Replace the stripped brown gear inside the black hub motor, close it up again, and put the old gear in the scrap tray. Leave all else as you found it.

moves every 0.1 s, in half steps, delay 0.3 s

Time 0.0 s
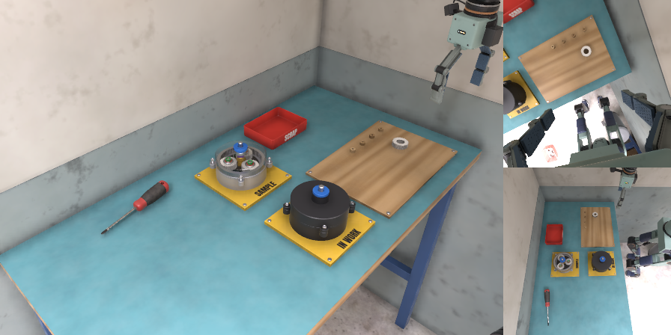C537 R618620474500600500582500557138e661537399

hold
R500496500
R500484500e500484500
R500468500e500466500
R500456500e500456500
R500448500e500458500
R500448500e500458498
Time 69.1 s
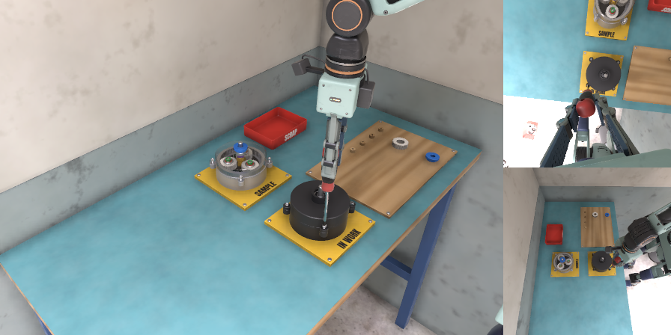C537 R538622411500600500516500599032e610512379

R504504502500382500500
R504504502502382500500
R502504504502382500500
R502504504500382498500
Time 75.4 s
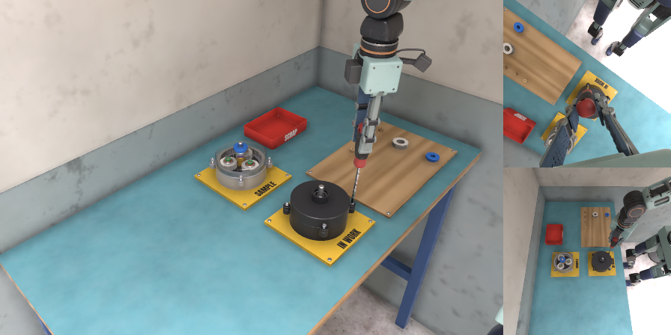C537 R556623431500600500517500401032e614511380

R498504496500384502500
R498504496500384500500
R496504496500384500500
R498504496500386500500
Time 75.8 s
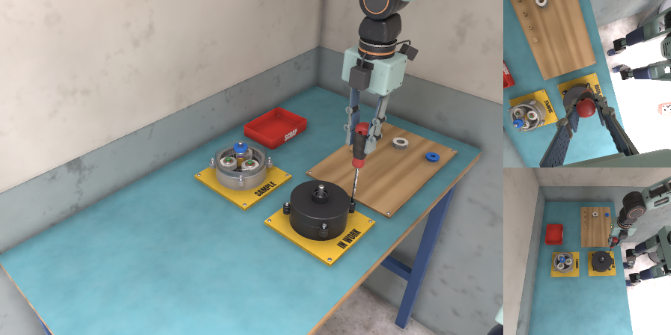C537 R555623431500600500582500443032e615511381

R500504496500386500500
R502504496500384500500
R502504496500384500500
R502504496500384500500
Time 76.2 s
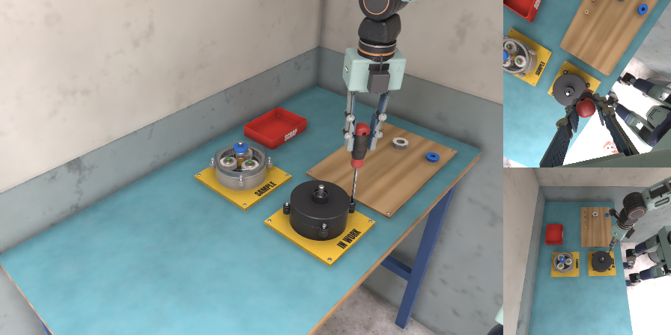C537 R555623430500600500597500526032e615511382

R502504498500384500500
R504504498500384500500
R504504500500386500500
R504504500500386500500
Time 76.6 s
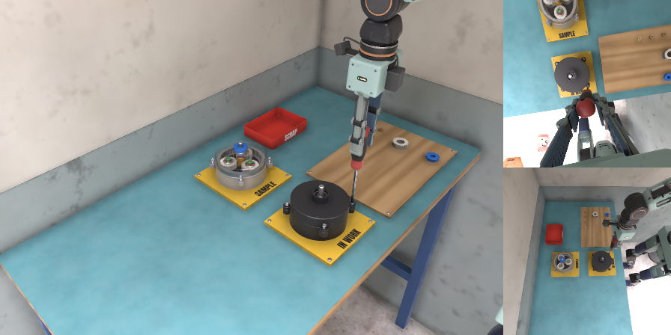C537 R555623429500600500544500590032e617511382

R502504502500386498500
R502504502500384500500
R504504502500382500500
R502504502500384500500
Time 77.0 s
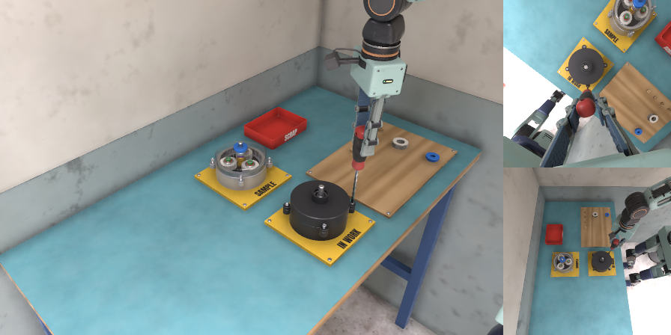C537 R556623429500600500461500592032e618511383

R500504502500384500500
R500504504500390500500
R500504502500430500500
hold
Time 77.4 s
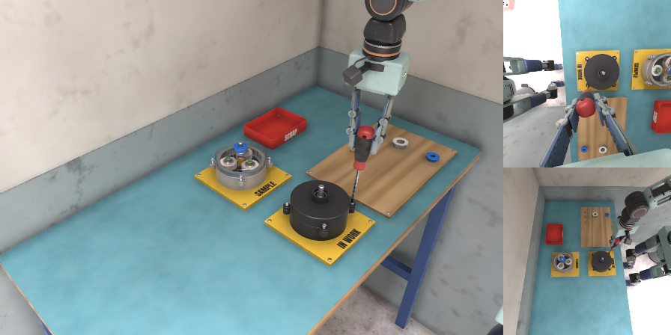C537 R557623430500600500405500531032e619511384

R500504500
hold
R500502500
R500496500500500500500
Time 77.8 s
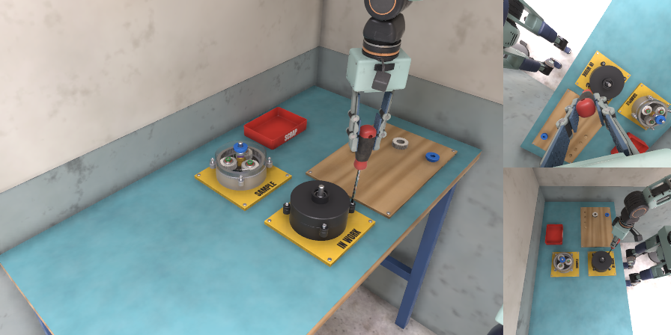C537 R557623430500600500400500490032e620511385

R502490500500508500500
R502490498500548500500
R500494498500590500500
R496498498500608500500
R496498498500612500500
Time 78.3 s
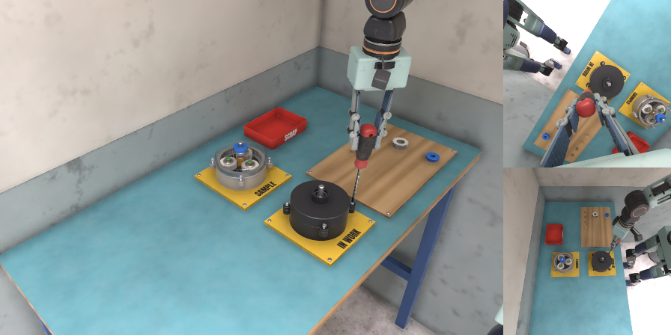C537 R557621430500600500400500505032e620510384

R498500498500614500500
R498500498500616500500
R496500498500612502500
R496500500500614502500
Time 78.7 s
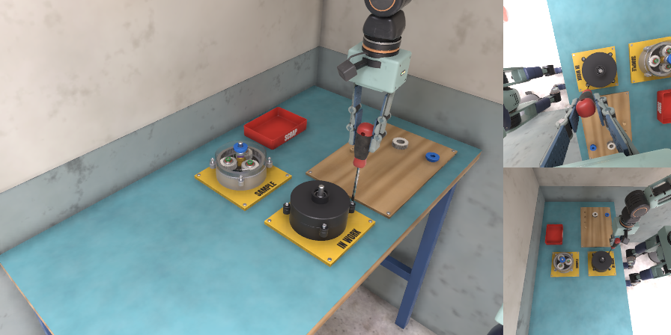C537 R556621430500600500437500578032e619510383

R498498502498614500500
R496498502498614500500
R496500502500614500500
R498500502500614500500
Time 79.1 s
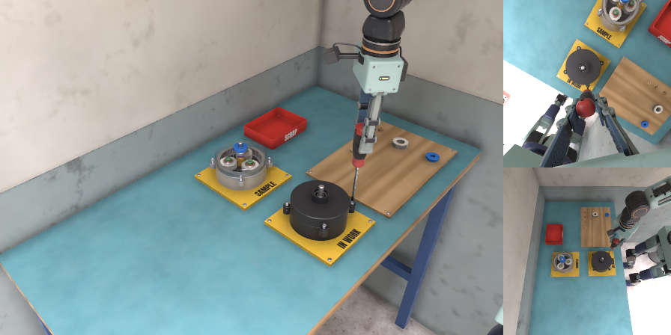C537 R556621430500600500517500599032e618510382

R500500502500616502500
R500500502500614502500
R500500502500616500500
R500500504498614500500
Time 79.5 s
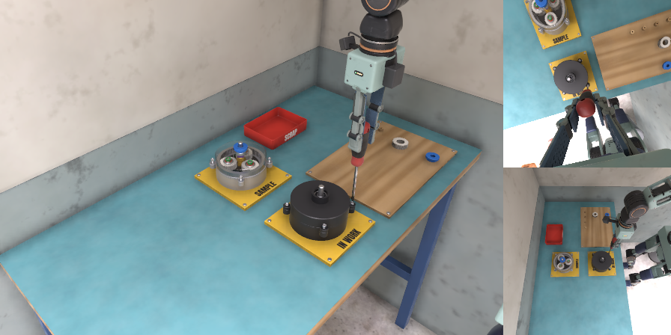C537 R555621430500600500585500552032e617511381

R500500504498616500500
R502498502500616500500
R502500502500614500500
R502500502500612500500
